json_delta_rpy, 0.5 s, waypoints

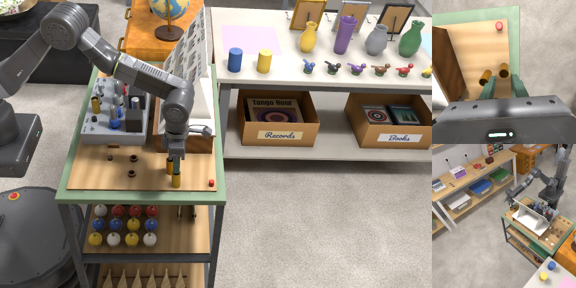R 687 -199 108, -1 0 -100, 2 -100 0, 38. Base. Camera 713 -1134 1068, 7 73 -68, 100 -3 7

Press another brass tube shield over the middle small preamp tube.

{"arm": {"position": {"x": -0.1, "y": -0.2, "z": -12.9}, "rotation": {"roll": -0.2, "pitch": -0.3, "yaw": 0.0}}}
